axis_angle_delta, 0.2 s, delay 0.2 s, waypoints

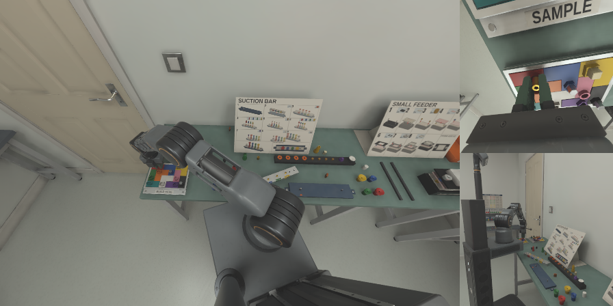R 504 371 47, 0 -1 -100, -33 -94 1, 12. Base. Camera 7 146 785, 52 -16 -84, -30 -95 0

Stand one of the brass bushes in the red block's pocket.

position: 0.1 0.0 -0.7; rotation: 0.87 0.49 0.05 0.9; gripper: 0.0
base: 0.0 0.0 0.0
